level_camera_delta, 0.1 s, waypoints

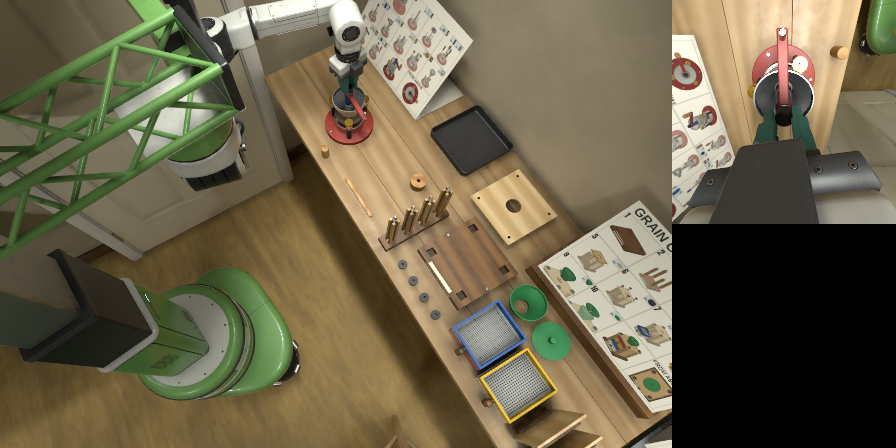R -6 1008 825, 0 100 -1, -77 0 -63, 23. Base. Camera 1203, -4 93 37, 100 4 0

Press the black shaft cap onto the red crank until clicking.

R501501500500500500477 B500500501
